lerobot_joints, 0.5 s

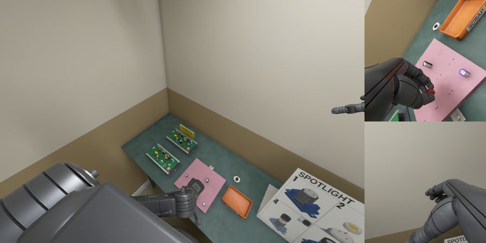R joints 142 62 -113 134 -110 68 -45, 480 -164 582, 46 58 -68, 77 -64 -1, 81, tips 13 -10 103, 18 89 104, 3 90 105, -11 90 102, -24 88 86. L joints -7 28 -52 119 -21 -71 41, 320 83 73, 5 19 -98, -96 28 0, 4, tips 12 -31 104, 20 -47 105, 5 -47 105, -8 -34 49, -18 -33 45. Torso joints 906. Base. Camera 122 38 757, 60 34 -72, 49 -87 0
{"right_j1.pos": 141.9, "right_j2.pos": 61.7, "right_j3.pos": -113.4, "right_j4.pos": 134.0, "right_j5.pos": -110.5, "right_j6.pos": 67.9, "right_j7.pos": -45.3, "right_grip.pos": 100, "right_thumb_x.pos": 12.6, "right_thumb_y.pos": -10.4, "right_thumb_z.pos": 103.3, "right_index_x.pos": 17.8, "right_index_y.pos": 89.0, "right_index_z.pos": 104.3, "right_middle_x.pos": 3.3, "right_middle_y.pos": 89.6, "right_middle_z.pos": 105.3, "right_ring_x.pos": -10.6, "right_ring_y.pos": 89.9, "right_ring_z.pos": 102.2, "right_little_x.pos": -23.7, "right_little_y.pos": 87.9, "right_little_z.pos": 85.8, "left_j1.pos": -6.8, "left_j2.pos": 27.5, "left_j3.pos": -51.8, "left_j4.pos": 119.2, "left_j5.pos": -21.3, "left_j6.pos": -71.5, "left_j7.pos": 41.0, "left_grip.pos": 5, "left_thumb_x.pos": 12.4, "left_thumb_y.pos": -30.8, "left_thumb_z.pos": 104.4, "left_index_x.pos": 20.0, "left_index_y.pos": -47.3, "left_index_z.pos": 105.5, "left_middle_x.pos": 5.5, "left_middle_y.pos": -47.3, "left_middle_z.pos": 105.4, "left_ring_x.pos": -7.8, "left_ring_y.pos": -33.6, "left_ring_z.pos": 49.5, "left_little_x.pos": -17.7, "left_little_y.pos": -33.1, "left_little_z.pos": 44.8, "t1.pos": 906.0, "forward.pos": 0.0, "left.pos": 0.0, "turn_left.pos": 0.0}

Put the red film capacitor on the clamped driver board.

{"right_j1.pos": 141.9, "right_j2.pos": 61.8, "right_j3.pos": -113.4, "right_j4.pos": 134.1, "right_j5.pos": -110.5, "right_j6.pos": 68.0, "right_j7.pos": -45.4, "right_grip.pos": 100, "right_thumb_x.pos": 12.5, "right_thumb_y.pos": -10.3, "right_thumb_z.pos": 103.3, "right_index_x.pos": 17.8, "right_index_y.pos": 89.0, "right_index_z.pos": 104.3, "right_middle_x.pos": 3.3, "right_middle_y.pos": 89.6, "right_middle_z.pos": 105.3, "right_ring_x.pos": -10.6, "right_ring_y.pos": 89.9, "right_ring_z.pos": 102.2, "right_little_x.pos": -23.7, "right_little_y.pos": 87.8, "right_little_z.pos": 85.8, "left_j1.pos": 7.5, "left_j2.pos": 58.9, "left_j3.pos": -58.0, "left_j4.pos": 119.2, "left_j5.pos": 17.5, "left_j6.pos": -35.9, "left_j7.pos": 11.5, "left_grip.pos": 0, "left_thumb_x.pos": 13.3, "left_thumb_y.pos": -39.4, "left_thumb_z.pos": 101.6, "left_index_x.pos": 19.0, "left_index_y.pos": -42.4, "left_index_z.pos": 103.7, "left_middle_x.pos": 5.1, "left_middle_y.pos": -42.7, "left_middle_z.pos": 103.4, "left_ring_x.pos": -8.8, "left_ring_y.pos": -34.6, "left_ring_z.pos": 48.5, "left_little_x.pos": -17.7, "left_little_y.pos": -34.1, "left_little_z.pos": 43.8, "t1.pos": 906.0, "forward.pos": -0.1, "left.pos": -0.1, "turn_left.pos": 0.0}
